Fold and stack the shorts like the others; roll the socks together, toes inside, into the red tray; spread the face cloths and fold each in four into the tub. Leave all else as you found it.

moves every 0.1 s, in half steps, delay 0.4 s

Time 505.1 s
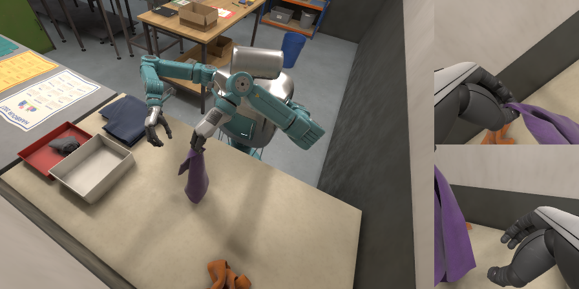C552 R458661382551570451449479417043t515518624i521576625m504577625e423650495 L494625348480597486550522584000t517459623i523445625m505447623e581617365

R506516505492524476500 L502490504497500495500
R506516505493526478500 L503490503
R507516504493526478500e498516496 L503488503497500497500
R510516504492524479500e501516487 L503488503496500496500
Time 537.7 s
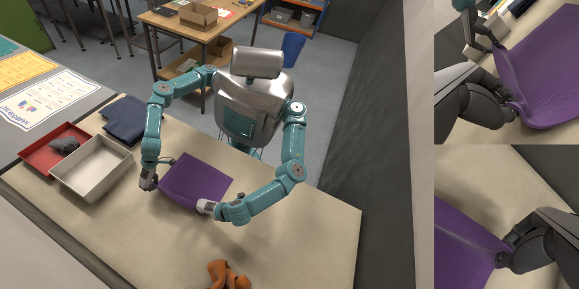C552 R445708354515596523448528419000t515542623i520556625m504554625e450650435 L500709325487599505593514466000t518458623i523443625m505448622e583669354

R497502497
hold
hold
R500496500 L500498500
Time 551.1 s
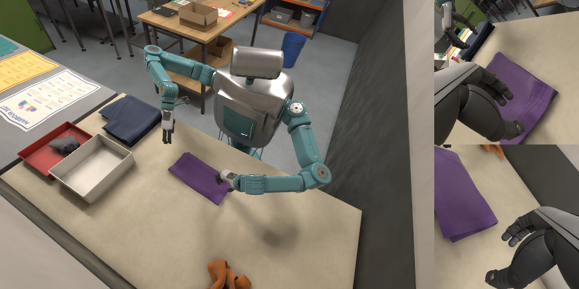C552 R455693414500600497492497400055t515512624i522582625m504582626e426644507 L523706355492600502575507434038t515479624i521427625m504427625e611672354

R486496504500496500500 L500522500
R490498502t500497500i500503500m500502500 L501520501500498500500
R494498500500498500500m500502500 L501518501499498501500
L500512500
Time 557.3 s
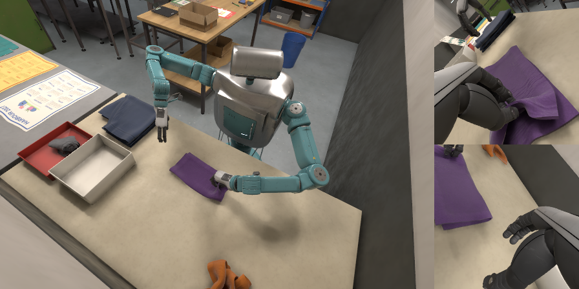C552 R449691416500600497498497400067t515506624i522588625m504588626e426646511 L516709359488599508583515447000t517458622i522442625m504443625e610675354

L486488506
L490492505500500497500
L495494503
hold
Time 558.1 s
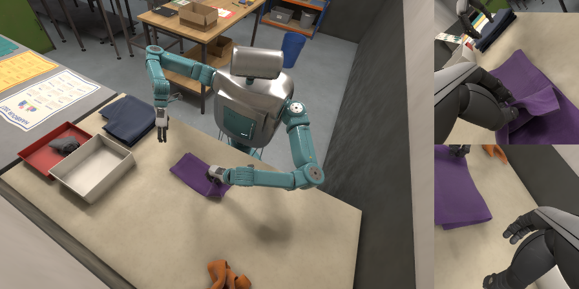C552 R449691416500600497498497400067t515506624i522588625m504588626e426646511 L511704362492600506584510446000t517458622i522442625m504443625e603672353

L515508492508500512500
L522514487511500518500
L527522484514500523500
L530528481516500525500
L530532481514500523500i498516494e547530520
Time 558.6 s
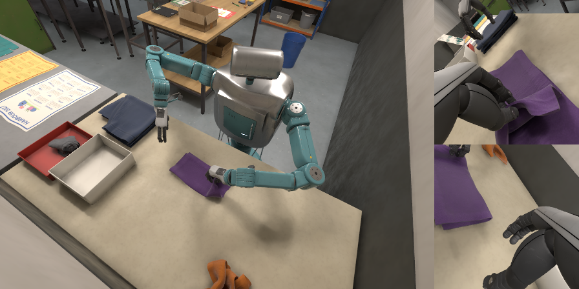C552 R449691416500600497498497400067t515506624i522588625m504588626e426646511 L512704362488599508583514446000t517458622i522442625m504443625e606674353

L526532483513498522500
L518526489509498516500
L511518494506500508500
L501506499t501489496i500511496m500504498
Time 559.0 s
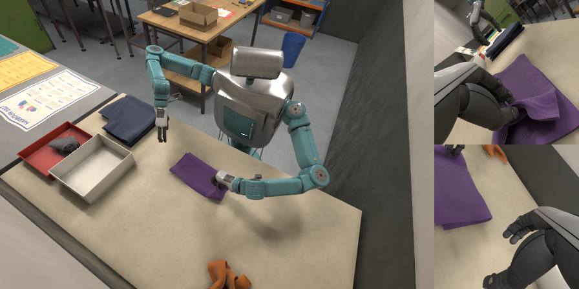C552 R449691416500600496498496400067t515506624i522588625m504588626e426646511 L517708359474595517580531448000t517458622i522442625m504443625e614680356

L495500503t500500499i501504499m500500499
L492496506t499513502i501493500m500492501
L492496506t499509502i501498500m501497501
L495496503499500499500t499514502i501491500m501492501
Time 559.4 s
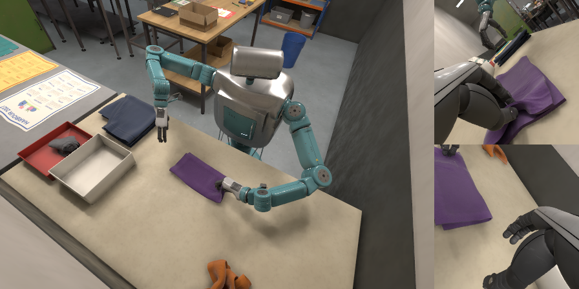C552 R449691416500600497498497400067t515506624i522588625m504588626e426646511 L520713356463590523576544452000t516458622i520442626m504443625e620685359

L499496501495500493500t500505501i500497500m500498500
L504498498492500488500t500507500i500493500m500493500
L510500495491500486500t501501500i500499500m500499500
L514502491491500484500t500506500i500494500m500494500
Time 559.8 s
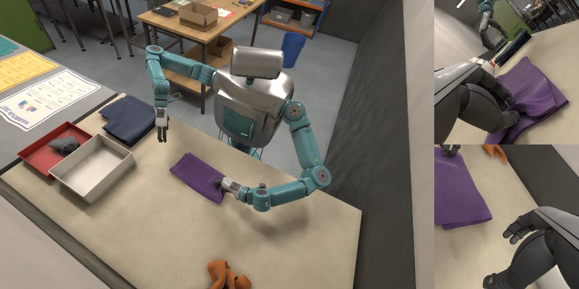C552 R449691416500600497498497400067t515506624i522588625m504588626e426646511 L519713357463590523576544452012t515466624i521439625m504438625e619685359

L515502489488500481500t500501500i500499500m500499500
L516500488488500481500t500507500i500493500m500493500
L518498489489500482500t500502500i500499500m500499500
L515488492491500484500t500507500i500494500m500494500
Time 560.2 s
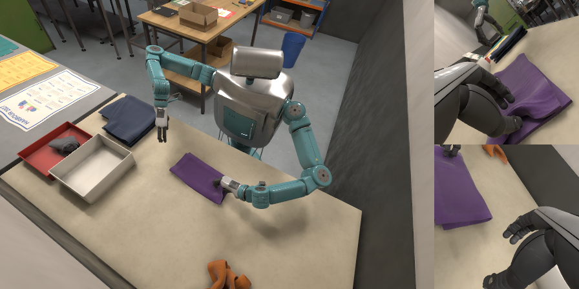C552 R449691416500600497498497400067t515506624i522588625m504588626e426646511 L520713357470593519579536450024t515473624i521433626m504433626e618682358

L508478497491500484500t500508500i500493500m500493500
L500470500491500484500
L496468502489500485500
L496478502
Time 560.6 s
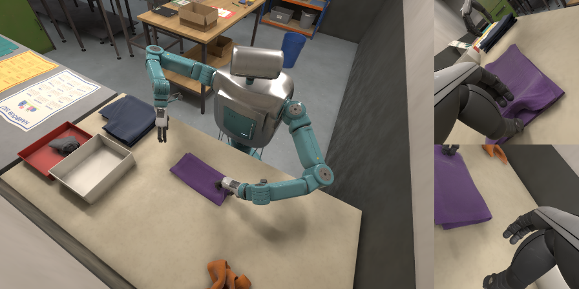C552 R449691416500600497498497400067t515506624i522588625m504588626e426646511 L524713354482598511583521447033t515477624i521429626m504429626e617678356

L499492501
hold
hold
L510504495498500496500e504490498
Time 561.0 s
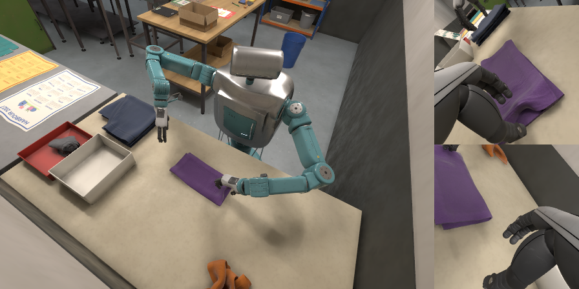C552 R449691416500600497498497400067t515506624i522588625m504588626e426646511 L525707354495600503584506446048t515485624i521422626m504422626e614672354

L521510492497500492500
L532518485494502486500
L536528484491502484500
L526530489492500485500
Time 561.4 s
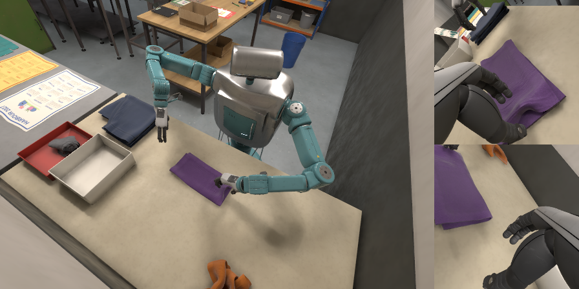C552 R449691416500600497498497400067t515506624i522588625m504588626e426646511 L525707354495600502584505446048t515485624i521422626m504422626e614672354

L513528498495500490500
L503518503
hold
hold
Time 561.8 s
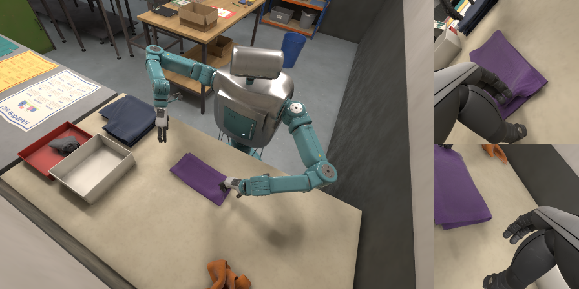C552 R449691416500600497498497400067t515506624i522588625m504588626e426646511 L532712350506600497584493446048t515485624i521422626m504422626e616671354

Lm500499500
hold
L501500499i500499500m500498500
L503490500500500500500
L497474503t500501500i500498500m500497500
L485456511500500503500i500498500
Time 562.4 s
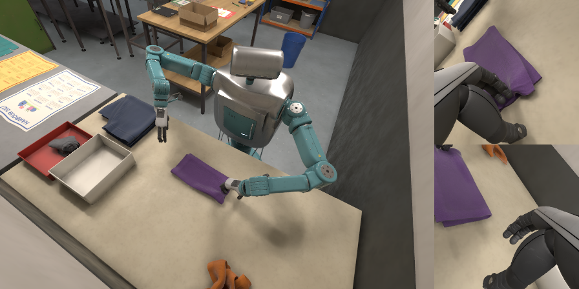C552 R449691416500600497498497400067t515506624i522588625m504588626e426646511 L533713351507600496584492446048t515485624i521422625m504422625e616671354

R500500500 L477452514m500499500
L477464514t500501500
L484480509
hold
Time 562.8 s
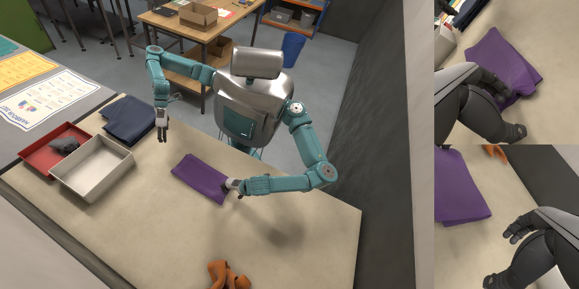C552 R449691416500600497498497400067t515506624i522588625m504588626e426646511 L533711351507600496584492446049t515485624i521421625m504420625e616670354

L497498503
L499500501
hold
L496500502
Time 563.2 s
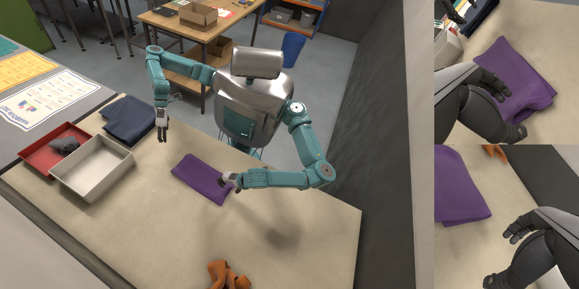C552 R449691416500600497498497400067t515506624i522588625m504588626e426646511 L529703353506600496584493446052t515486624i521419625m504419625e612668353

L489498506
L477496514
L459494525e467492495
L444494536501500501500
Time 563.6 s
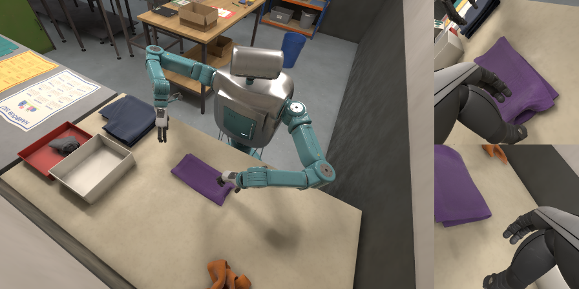C552 R449691416500600497498497400067t515506624i522588625m504588626e426646511 L528703354506600496584493446052t515486624i521419625m504419625e612668353

L433494542
L426496547
L423496547501498501500
L423498547
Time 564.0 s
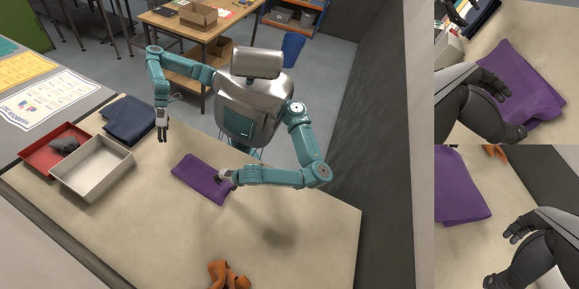C552 R449691416500600497498497400067t515506624i522588625m504588626e426646511 L523702357506600496584493446052t515486624i521419625m504419625e607667352

L423500547500500503500e431496511
L425504548e431494514
L425508548500500503500e432498517
L425512548e430504521
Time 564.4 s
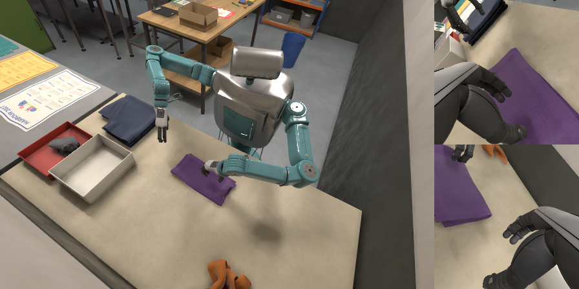C552 R449691416500600497498497400067t515506624i522588625m504588626e426646511 L508701366506600497584494446052t515486624i521419625m504419625e593667352

L425514546500500503500e431504527
L432518544e437506529
L443530537e449512527
L458534527501500501500e464516522
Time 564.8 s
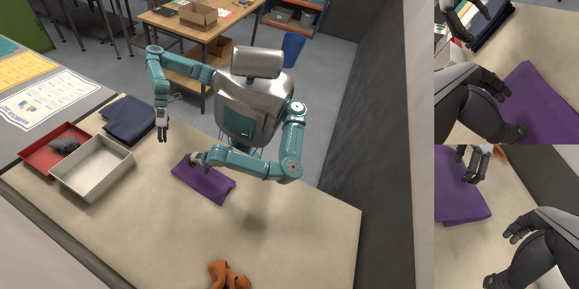C552 R449691416500600497498497400067t515506624i522588625m504588626e426646511 L492702377505600498584495446052t515486624i521419625m504419625e578666355

L477528514
L492518506
hold
hold
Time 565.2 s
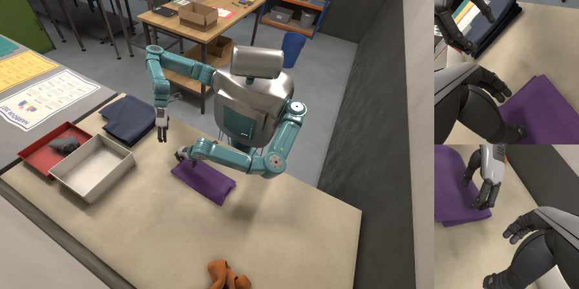C552 R449691416500600497498497400067t515506624i522588625m504588626e426646511 L476707387504600498584496446052t515486624i521419625m504419625e562668362

hold
L504514498500500503500
L507526495502502507500
L505522497
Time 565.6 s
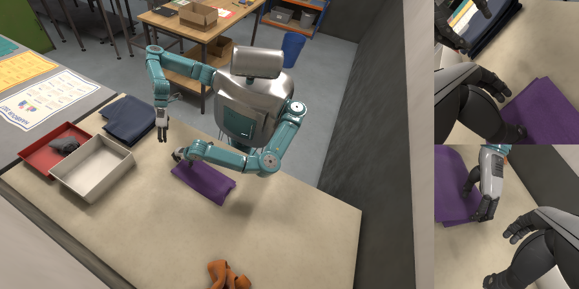C552 R449691416500600497498497400067t515506624i522588625m504588626e426646511 L474711388503600499584496446052t515486624i521419625m504419625e562670363

hold
hold
hold
hold
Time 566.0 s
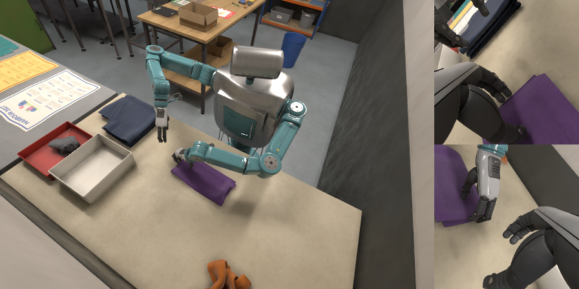C552 R449691416500600497498497400067t515506624i522588625m504588626e426646511 L475713388501600499584499446052t515486624i521419625m504419625e563672363

L500502500501498499500t501501500
L500504500
L500506500
hold
L500506500
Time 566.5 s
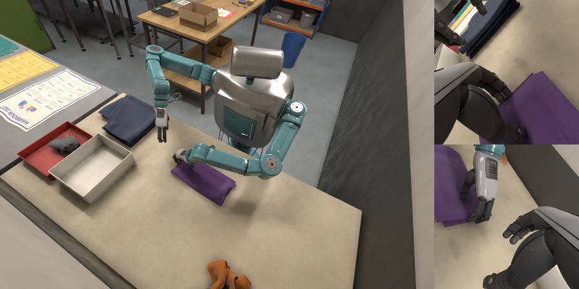C552 R449691416500600497498497400067t515506624i522588625m504588626e426646511 L475714387501600500584499446052t515486624i521419625m504419625e564673362

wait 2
L501506499t501497500i500503500m500503500
Lt501492500i500505500
L504508498t501482498i500511499m500505499
L504506498t502474495i500516497m500508498
L505506497t502476494i500515497m500509498
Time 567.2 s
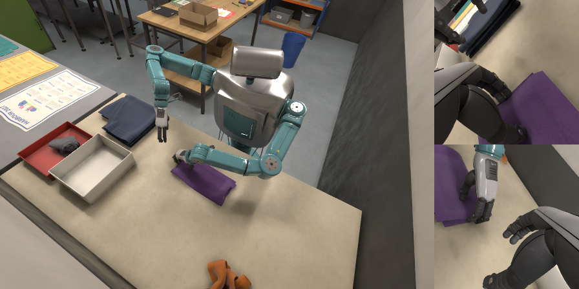C552 R449691416500600497498497400067t515506624i522588625m504588626e426646511 L475715387501600500584499446052t515487624i521420625m504420625e564673363

L505506497t502482495i500512497m500509499
L505504497i500508499m500507500
L505504497t500494499m500505500
L505506497t501492498i499509498m500505499
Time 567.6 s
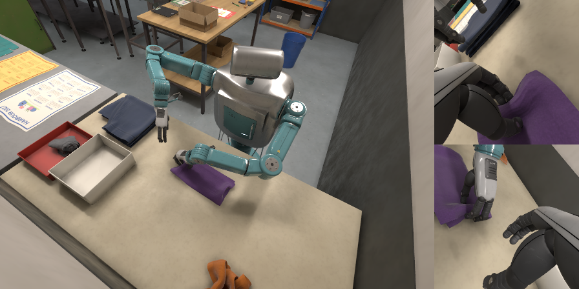C552 R449691416500600497498497400067t515506624i522588625m504588626e426646511 L476715387501600500584499446025t516469622i521433624m504427624e564673362

L507506495t501491498i499510497m500505499
L508506494t501490497i499511497m500506499
Lt501489497i500512497
L507508495i500513497m500506499
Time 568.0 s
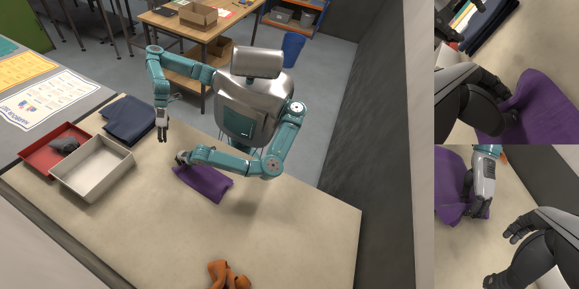C552 R449691416500600496498496400067t515506624i522588625m504588626e426646511 L477715387501600500584499446012t516462620i521436624m504434624e565674362

L508508494t502488496
L507506493t503488496i499512496m500506499
L507508493i499513496
L508508494t503487496m500507498
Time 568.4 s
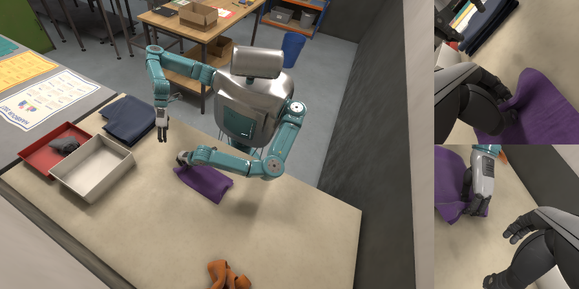C552 R449691416500600496498496400067t515506624i522588625m504588626e426646511 L478715386500600500584500446009t514461621i521437624m504437624e566674361

L508508494t503487495
L507508495t503486495i499513495m500507498
L507508495500500497500i499514495
hold
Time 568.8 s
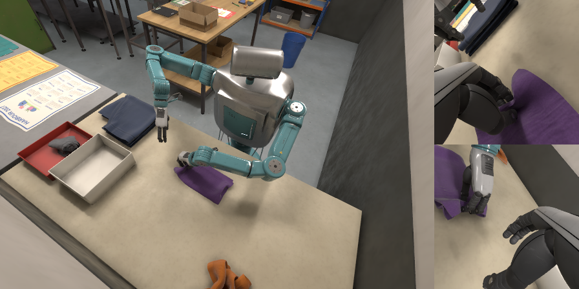C552 R449691416500600496498496400067t515506624i522588625m504588626e426646511 L479715385500600500584500446007t514460621i522439625m504437624e568674361

L504506496m501508497
L504508496499500499500
L503508497i498514495
hold
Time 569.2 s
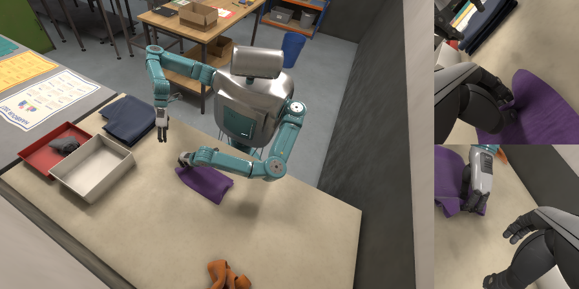C552 R449691416500600496498496400067t515506624i522588625m504588626e426646511 L480715385501600500584499446006t514460622i522439625m504438625e568674360

Lt503485494
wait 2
L503504497
L503498497500500500500
L504490496501500501500
L505480494503500505500
L509470492503500508500
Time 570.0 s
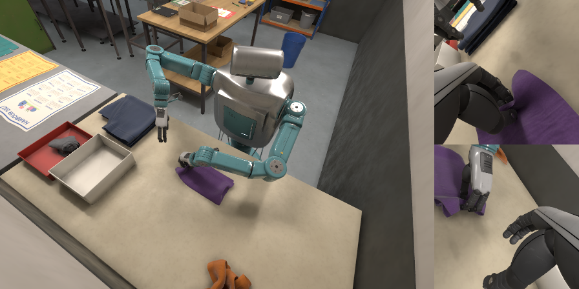C552 R449691416500600496498496400067t515506624i522588625m504588626e426646511 L480715385501600500584499446006t514460622i521439625m505438625e569674360

L514468491505500510500
L516470488506500508500
L520474486506500508500
L523476486505500507500
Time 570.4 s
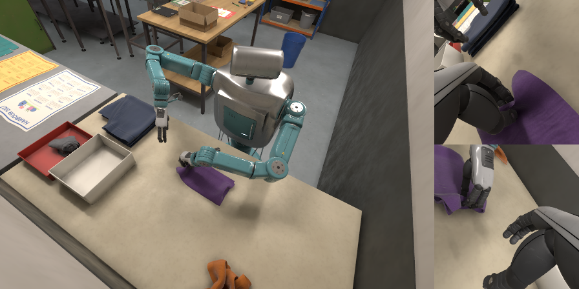C552 R449691416500600497498497400067t515506624i522588625m504588626e426646511 L481712384499600501584502446006t514460622i521440625m505439624e570674360

L525480484506500508500
L527484481508500509500
L529486480508500512500
L529486480508500512500
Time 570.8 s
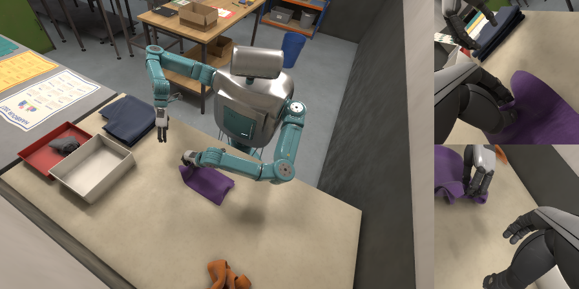C552 R449691416500600496498496400067t515506624i522588625m504588626e426646511 L484706381492600505584509446006t514460622i521440625m505439625e576673357

L530490481508500512500
L531492480508500512500
L531492480508500512500
L530494478508500512500
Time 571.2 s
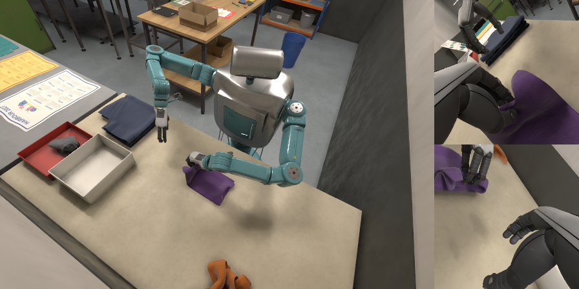C552 R449691416500600496498496400067t515506624i522588625m504588626e426646511 L491702377484598510583519447006t514460621i521439625m505439625e586676355

L530498478508500512500e543512500
L531502480508500512500e543514503
L531504480509500514500e542518507
L531508480509500514500
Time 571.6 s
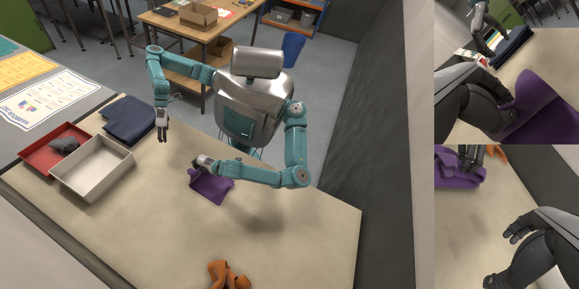C552 R449691416500600496498496400067t515506624i522588625m504588626e426646511 L496700373476596515581529449006t514460621i521439625m505438625e593679355

L531510480509500514500
L530512481509500514500
L530514481509500514500
L529518480509500514500
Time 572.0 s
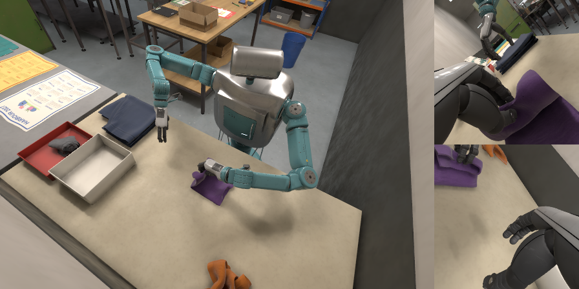C552 R449691416500600496498496400067t515506624i522588625m504588626e426646511 L502700369467592521578539451006t514459621i521439625m505438625e602682356

L527520481509500514500
L525524484508500512500
L523526486508500512500
L518526489506500511500
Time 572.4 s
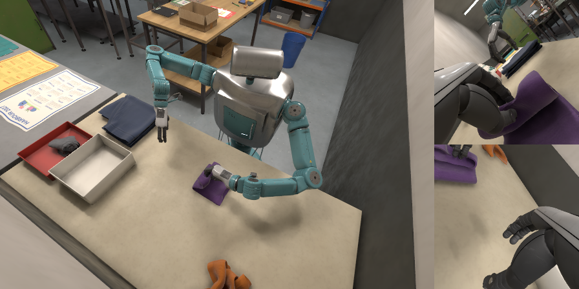C552 R449691416500600497498497400067t515506624i522588625m504588626e426646511 L508703365458586527573550454005t514459621i521439625m505438625e610687359

L514524491506500508500t504486495
L508518494505500507500
L504512496
L501506501501502501500i500515495
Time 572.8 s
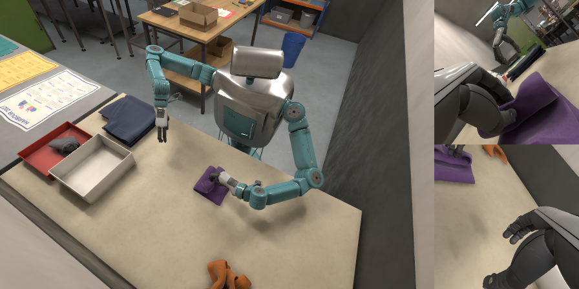C552 R449691416500600496498497400067t515506624i522588625m504588626e426646511 L513708362450580532568560457005t514459621i521439625m505438625e616692362

Lm500508497
L500500500500500500500
Lt503485494m500509496
Li498515494
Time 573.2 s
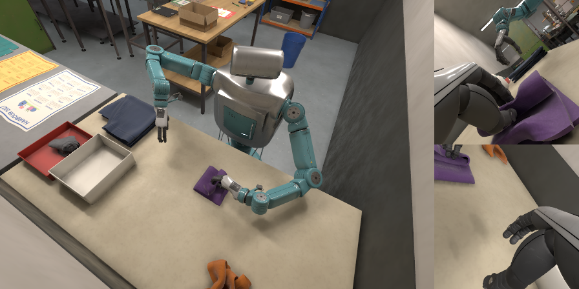C552 R449691416500600497498497400067t515506624i522588625m504588626e426646511 L515711361446577534565563459005t514459621i521439625m505438625e617696365

Lm500509496
L499500501t503491497i499511496m499506497
L495496503501500501500t502502501i500503499m499502499
L495494503t501514503i500493500m499494500
L495494503t501510503i500497500m500498500
L496494502499500499500t501515502i500491500m500492500
L496494502497500497500t501505501i500498500m500499500
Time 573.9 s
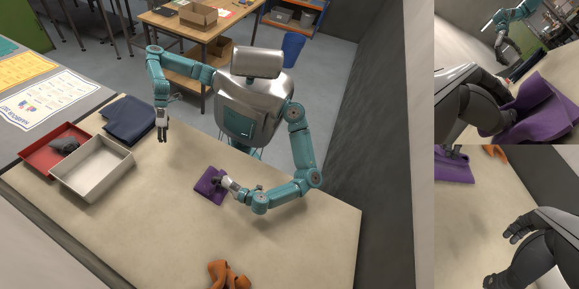C552 R449691416500600497498497400067t515506624i522588625m504588626e426645511 L515711361446577534565564459006t514460622i521439625m504438625e616696365

L497494503497500497500t500507500i500493500m500494500
L497494503498500496500t500500499i500499500m500499500
L496496502497500495500t500505499i500494500m500494500
L496496502495500493500t500501500i500499500m500499500e499482489
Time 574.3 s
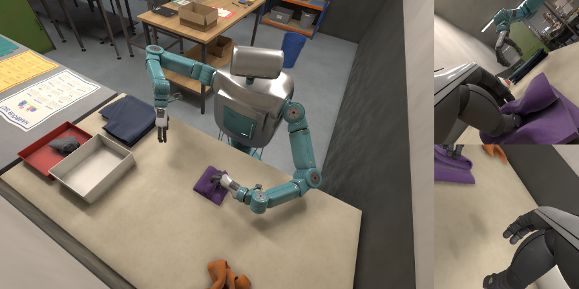C552 R449691416500600497498497400067t515506624i522588625m504588626e426645511 L514709362447577534565563458025t515474625i521433625m504433625e616695364

L495494503494500492500t500506500i500494500m500494500
L495494503494500492500t500510500i500490500m500490500
L496498502t500512500i500488500m500488500
L499500501m500491500
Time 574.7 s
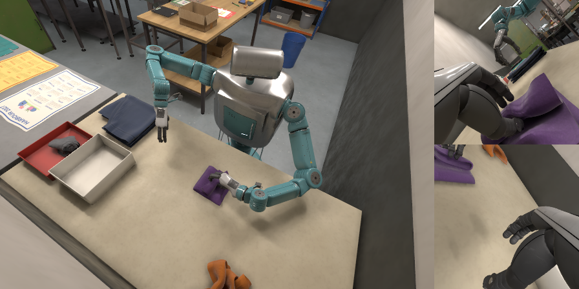C552 R449691416500600497498497400067t515506624i522588625m504588626e426645511 L513709362449579533567561457031t515476624i521430625m504430625e616694363

hold
hold
hold
L500500500498500496500
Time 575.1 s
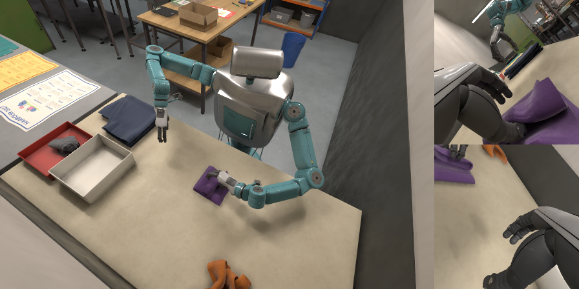C552 R449691416500600497498497400067t515506624i522588625m504588626e426646511 L512708363453583530570556455051t515486624i521420626m504420625e615691361

L499500501497500492500t500502500i500498500m500498500
L499500501492500488500
L497498503488500481500m500498500
L496500504484500475500t500502500i500498500m500498500
L496500504483500471500t500503500i500497500m500497500
